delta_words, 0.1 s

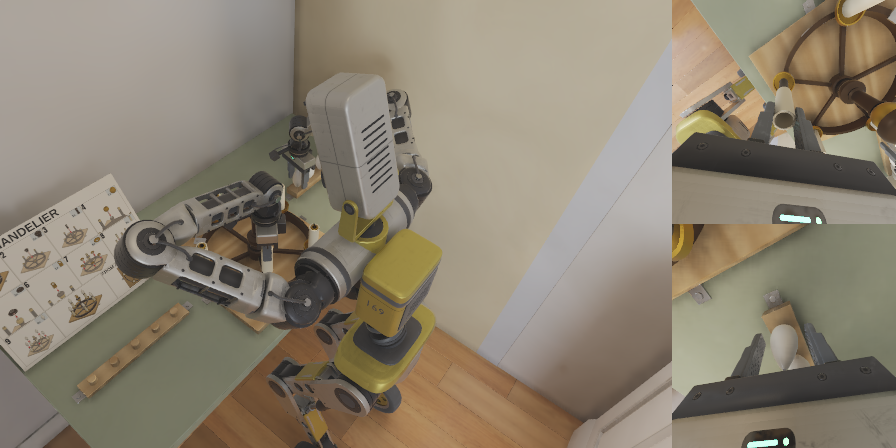R -37 1093 1184, 0 100 1, -68 0 74, 56. L -93 927 743, 0 100 0, -16 0 99, 27. Base. Camera 1147, 6 74 67, 100 -8 0

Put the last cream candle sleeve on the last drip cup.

R right 0 L down 20 tipaway 0 close 27 B500500500
